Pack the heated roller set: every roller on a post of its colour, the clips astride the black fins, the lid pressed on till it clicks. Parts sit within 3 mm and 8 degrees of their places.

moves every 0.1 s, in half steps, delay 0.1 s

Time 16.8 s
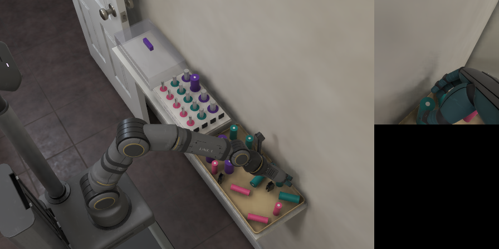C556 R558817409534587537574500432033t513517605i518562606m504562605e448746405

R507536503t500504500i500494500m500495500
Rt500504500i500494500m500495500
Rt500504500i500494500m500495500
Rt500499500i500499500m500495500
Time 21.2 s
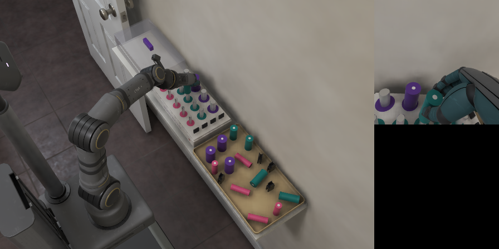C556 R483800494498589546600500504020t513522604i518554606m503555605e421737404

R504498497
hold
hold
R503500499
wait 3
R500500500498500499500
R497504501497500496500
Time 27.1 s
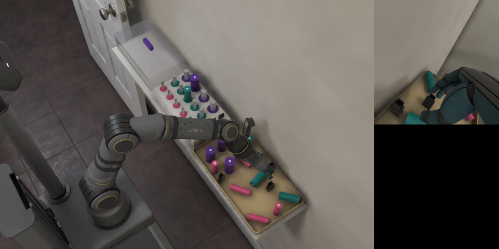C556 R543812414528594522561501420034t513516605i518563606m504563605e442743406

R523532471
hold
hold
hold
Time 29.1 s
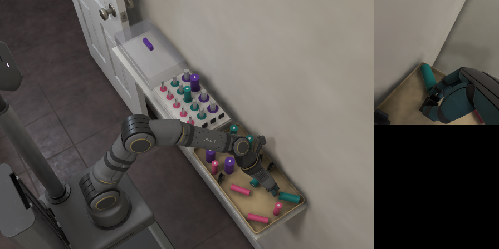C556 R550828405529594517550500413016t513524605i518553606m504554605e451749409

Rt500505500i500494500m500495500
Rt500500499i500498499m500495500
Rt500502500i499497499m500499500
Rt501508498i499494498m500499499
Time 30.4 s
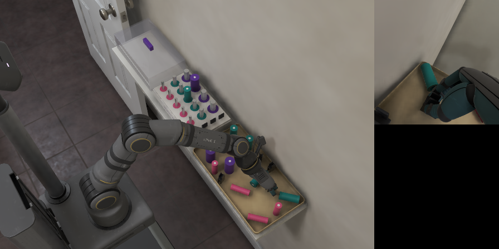C556 R550827406529594517550501413009t512527604i517548606m504550605e451749410

R444422549
R418432572498498499500
R403444585
R396458590498498499500
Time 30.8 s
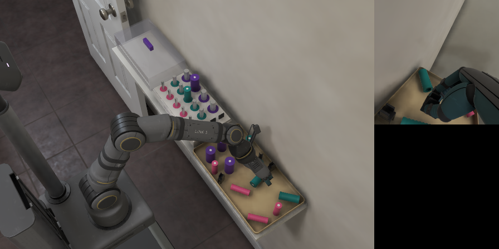C556 R545817410530594517550500413009t512527604i517548606m504550605e443744408

R392466593
R389472596498498499500
R389476596
R389480596
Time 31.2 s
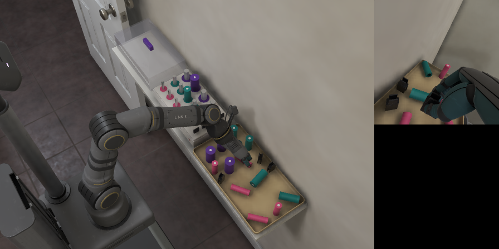C556 R527810425531594517551499414009t512527604i517548606m504550605e432739406

R389484596497498501500
R389488596
R389492596
R395496592
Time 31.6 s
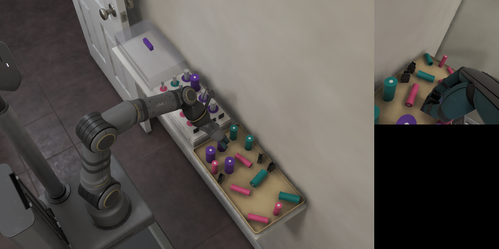C556 R510807440531594516552497415009t512527604i517548606m504550605e425738404

R404500583500498500500
R425510566
R448516546
R470516526
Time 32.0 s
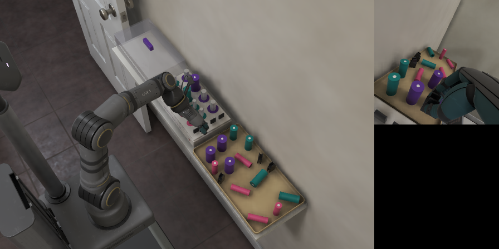C556 R494807453531594516553497415009t512527604i517548606m504550605e423737406

hold
hold
hold
hold
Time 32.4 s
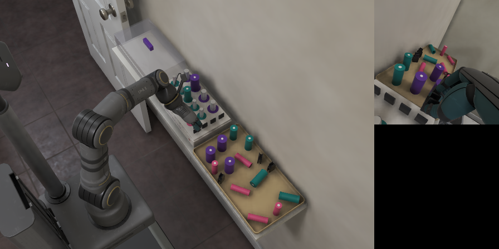C556 R490809456531594516553497415009t512527604i517548606m504550605e423738407

hold
hold
hold
R504500497
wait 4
R497508505505502498500
R491516509511502496500
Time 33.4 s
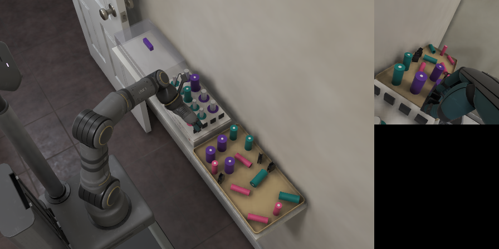C556 R491809456531594516553497415009t512527604i517548606m504550605e423738407

R491522509511502494500
R495522506
hold
hold
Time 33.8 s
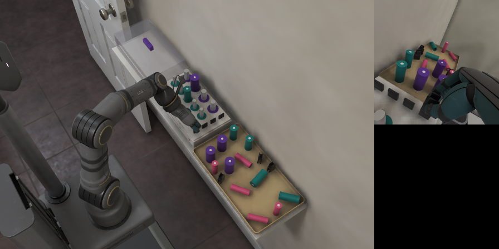C556 R490812457533592520552500414009t512527604i517548606m504550605e422738407

R502502501500500500500
hold
hold
R501506498t502518494i500487495m500495498
R501514498t504526489i500482492m500492497
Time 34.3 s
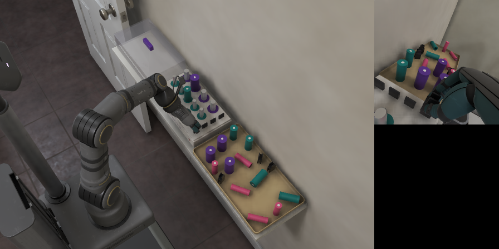C556 R490813458533592520552500414009t512527604i517548606m504550605e423738408

R499524497t504529486i499480490m500491496
R499534497i500479490
R498540499i502478490
R498540499i499479490
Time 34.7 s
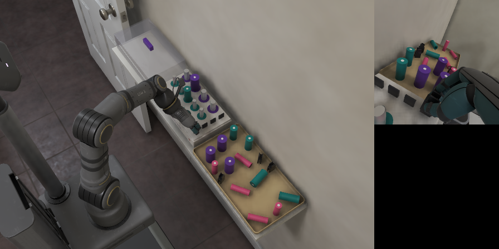C556 R489815457534592521552500414008t514528604i517548606m503549604e423738408

R500538500
R501532498
hold
hold
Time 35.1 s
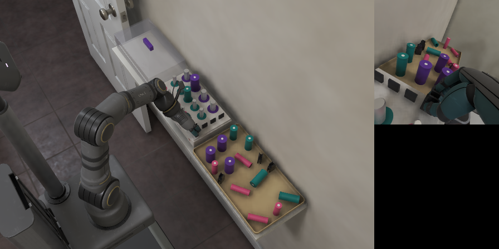C556 R489818457534592521552500414008t515528604i519548606m503549604e424738410

R503518499
hold
hold
R503508499499500502500t500515495i498489496m500496498
R500500500500500500500t499500500i500499500m500499500
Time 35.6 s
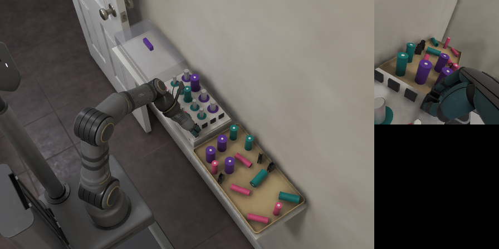C556 R489819457534592521552500414008t515528604i519548606m503549604e424738410

R500496500t500499500i500501500m500501500
R499490502t500499500i501502500m500502500
R499466502t500499500i500502500m500502500
R504438495t500498500i500502500m500503500
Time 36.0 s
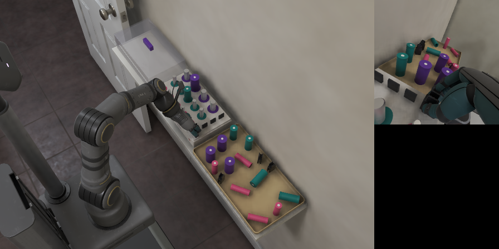C556 R489818457534592521552500414012t515525604i519550606m503550605e423738409

R526422472496494503500t499493500i500510499m500509500
R550422444495486506500t498488500i499515499m500514500
R575444416493480510500t498485500i499517499m500517500
R589466396493476510500m500511501
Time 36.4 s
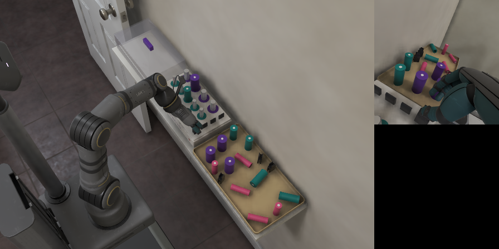C556 R491808455533592521554500416026t514520605i519559606m503559605e421737404

R597488387491476509500
R598506385491476509500
R593524391491476509500
R583538404491478509500
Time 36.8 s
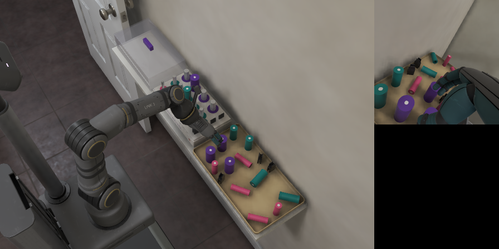C556 R505805439525595520564500423048t513509604i518570605m503570606e420736398

R563548428492482507500
R540550452496486505500
R521538474496490503500
hold
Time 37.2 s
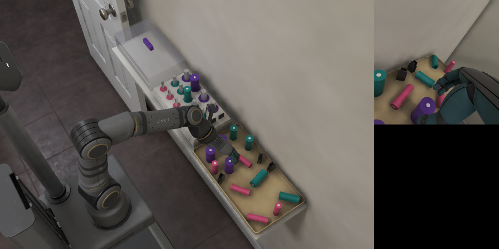C556 R516811426519596519572500430049t513508604i518570605m503570606e423737399

R504508495
R503502499500500500500
hold
hold
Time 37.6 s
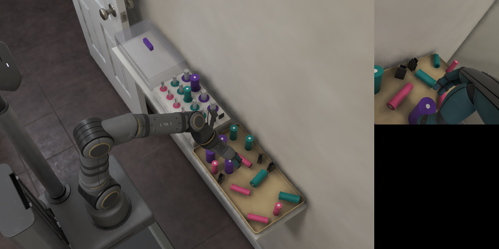C556 R517814425518597519573500432049t513508604i518570605m503570606e424737399

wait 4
R500520500t500506500i500494500m500494499
R501540498
R501552498m500495500
R504548497t500504500i500495500m500495500
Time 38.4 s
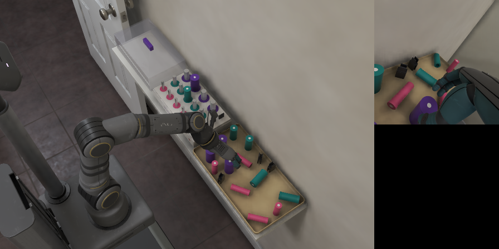C556 R517816425518597519573500432041t513512605i518566605m503566605e425737400

R503534499t500504500i500496500m500495500
Rt500504500i500496500m500495500
R501508498t500504500i500496500m500495500
Rt500504500i500496500m500498500
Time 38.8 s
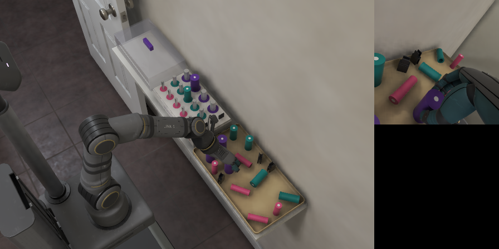C556 R517822425518597519573500432033t513516605i518562605m503561605e427738402

Rt499499500i500496500m500501500
Rt500503500i500499500m500499500
Rt500508498i499497499m500496499
Rt500512498i499496499
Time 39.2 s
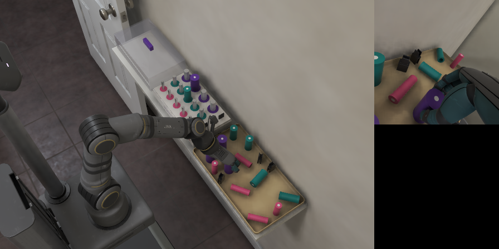C556 R517822425518597519573500432030t513516605i518559605m503560605e427738402

Rt500509498m500497499
Rt500509498i500495499m500496499
R502496501
R502470501502496501500
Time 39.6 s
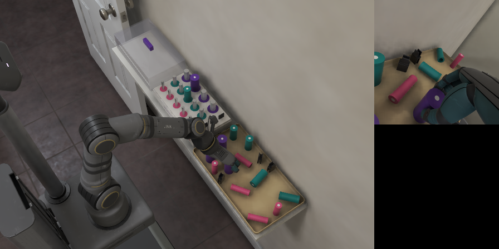C556 R517823425518597519573500432028t513519604i518559605m503559605e427738402

R501438503502492501500
R496404518502482501500
R487386538500474500500
R477386569500466500500
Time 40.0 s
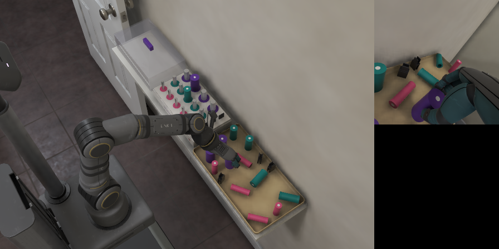C556 R517813426516597520577500436027t513519604i518559605m503559605e424737399

R468396591500462500500
R462414610500460500500t500509498i499494498
R458428624500460500500t501511498m501495499
R454442631500460500500t501512497i499493498m501495498
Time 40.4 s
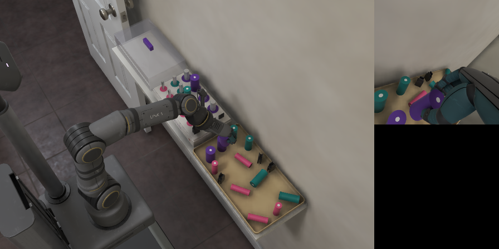C556 R513799437513597523586500450027t513519604i518558605m503559605e419736395

R452454636501460503500
R451464638501460503500i500493499
R450472640502460501500
R449478642500460500500
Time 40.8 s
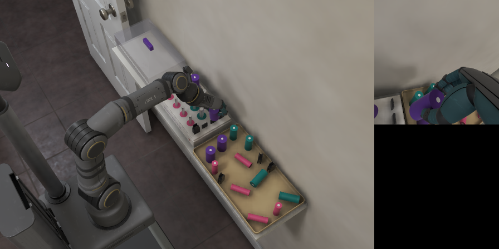C556 R505791458508597525595500469027t513519604i518558605m503559605e420736398

R451484643500460500500
R451490643502460501500
R451494643502460501500
R451498643502460501500
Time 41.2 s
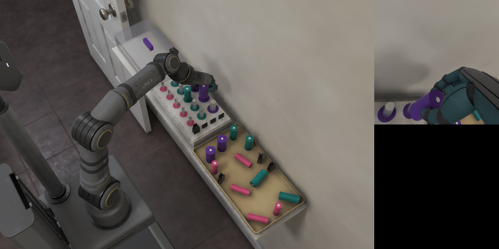C556 R496788482502597525600500492027t513519604i518558605m503559605e423737405

R451502643502460501500
R451508643500460500500
R451516638502460501500
R456532623503464499500
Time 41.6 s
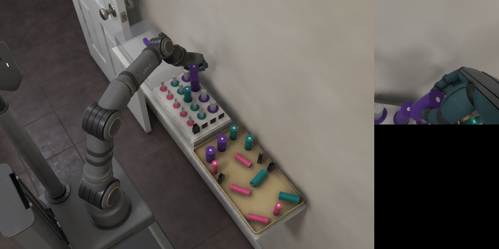C556 R488788504496597525599501513027t513519604i518558605m503559605e427741415

R463548602503468499500
R478558567
R488558536502488501500
R496542514
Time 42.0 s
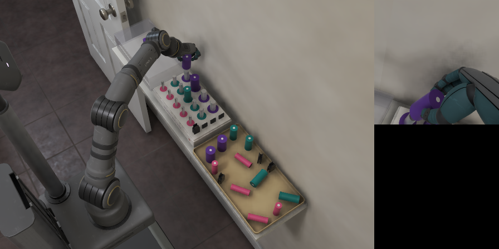C556 R482796519492597525596500529027t513519604i518558605m503559605e430746425

R499524502
hold
hold
hold
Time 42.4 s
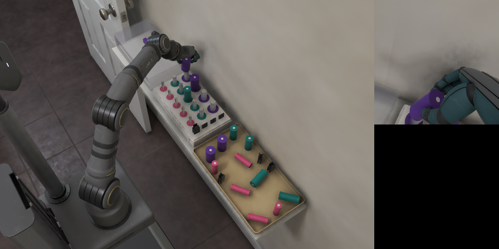C556 R482800521491596525595501530027t513519604i518558605m503559605e431747426

hold
hold
hold
R504498497
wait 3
R501498498
hold
hold
R501498498495500497500
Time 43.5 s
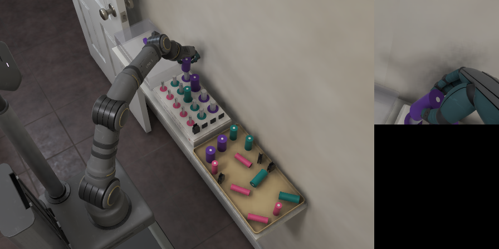C556 R482800520491596525595501530027t513519604i518558605m503559605e431747426

R500500500487500494500
R497500501480500491500
R496500503477500487500
R496500503477500487500
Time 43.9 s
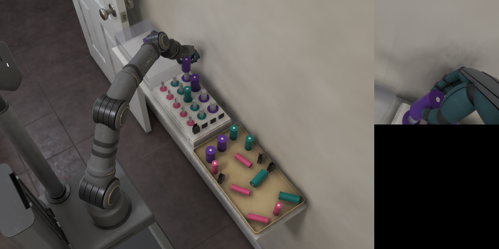C556 R482800520494598519595500530027t513519604i518558605m503559605e431748428

R497500501481500489500
R497502501486500493500
R500506500
R501510498
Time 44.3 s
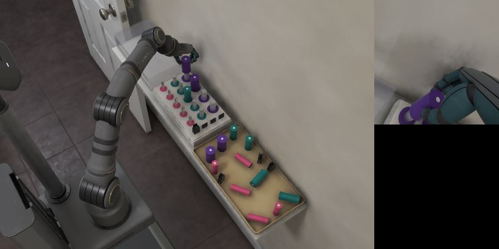C556 R481800520500600509595497530027t513519604i518558605m503559605e430750432

R501514498
R501514498
R501514498
R501514498
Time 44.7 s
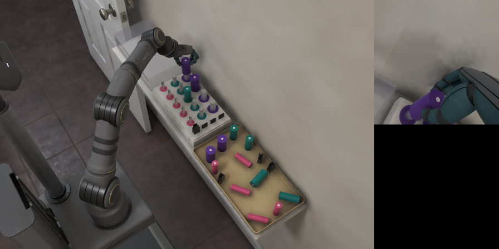C556 R481802520500600508595497530027t513519604i518558605m503559605e430751432

R501516498
R501516498
R503516499
R503514499
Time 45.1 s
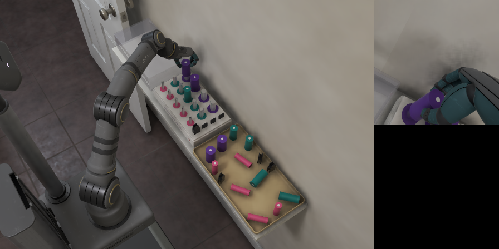C556 R481805520500600508595497530027t513519604i518558605m503559605e430751433

R503514499
R501514498
R501516498
R501516498
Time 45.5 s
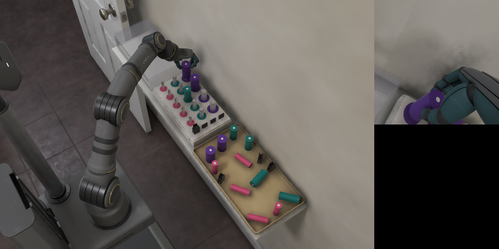C556 R481807521500600508595497530027t513519604i518558605m503559605e430751433

R501514498
R501514498
R501514498
R504514497
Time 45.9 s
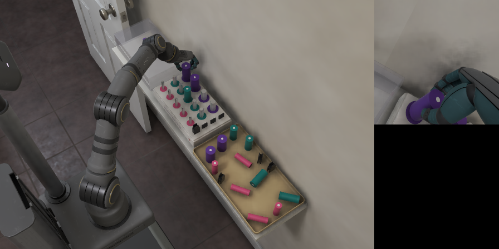C556 R481809521500600508595497530027t513519604i518558605m503559605e430751433

R503512499
hold
R501502498
hold
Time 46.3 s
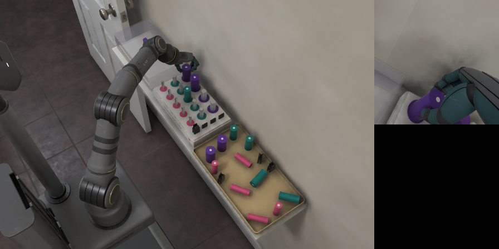C556 R481812520500600508595497530027t513519604i518558605m503559605e430752434

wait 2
Rt500506499i499496499m500497499
R501496498t500501500i500499500m500499500
Rt500499500i500501500m500501500
R501490498t500499500i500502500m500502500
R501470498500496500500t500498500i500502500m500502500
R502444492499490497500t500497500i500503500m500503500
R506424474498476495500t500495500i500505500m500505500
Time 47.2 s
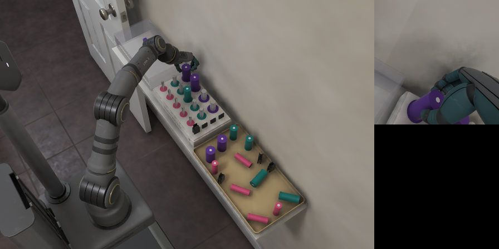C556 R481810520500600508595497530031t513517604i518561605m503561605e430751433

R512416450494464493500i500505500
R518422424493456490500
R524432407493452490500
R529446396493450490500m501501500
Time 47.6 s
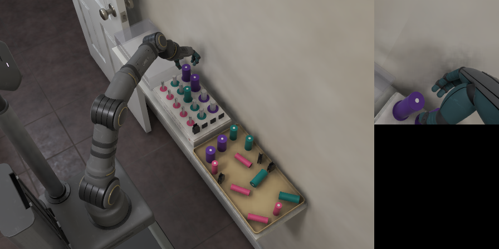C556 R482799515502600506589495545040t513513604i518566605m503566605e430746425

R533458392493448490500
R538466390493448490500
R543474390493448490500
R548480392492450489500
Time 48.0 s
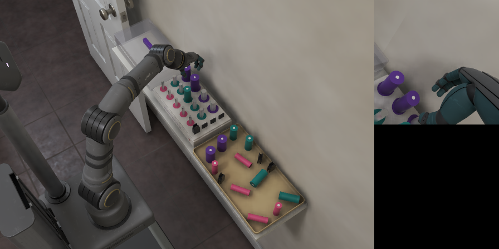C556 R487792499506600504574493567041t513512604i518566605m504567605e427739410

R554484395493450488500
R559488397493448488500
R563492399494448489500
R569494404494448489500
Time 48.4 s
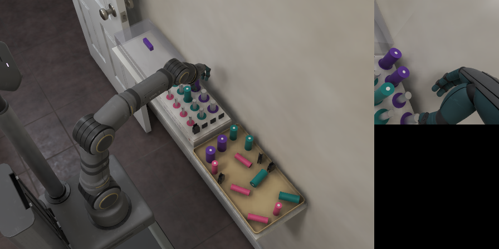C556 R495789483511599502553492584042t513512604i518566605m504567605e424737402

R574498409494448489500
R579502411494448489500
R585508414493446490500
R590512416493446490500
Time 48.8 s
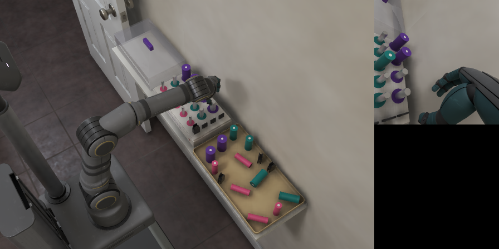C556 R504788470515599503532492595042t513512604i518566605m504567605e427737401

R593518420493448490500
R596524423494448489500
R596532428494448489500
R593546433494448489500
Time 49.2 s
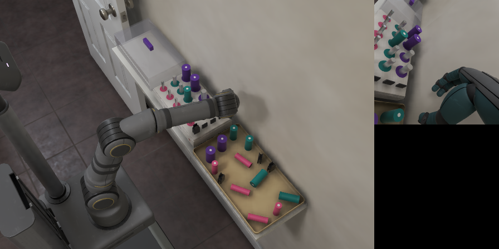C556 R520791456520598505501495600042t513512604i518566605m504567605e440741402

R582564443494452489500
R558586461495464491500
R533600478496478494500
R513598491
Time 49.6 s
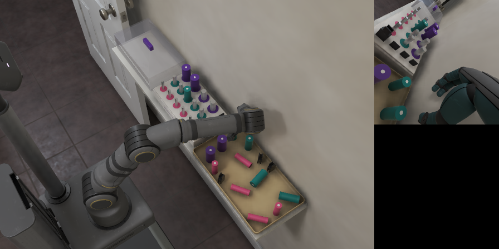C556 R532797448524597507477498597042t513512604i518566605m504567605e455750402

R504582497
R501554498500498500500
hold
hold
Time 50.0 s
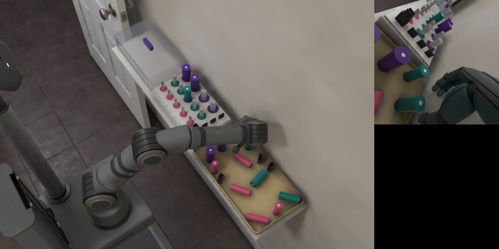C556 R535813446525597508470500595042t513512604i518566605m504567605e459753401

hold
R500500500
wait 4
R499500502
hold
hold
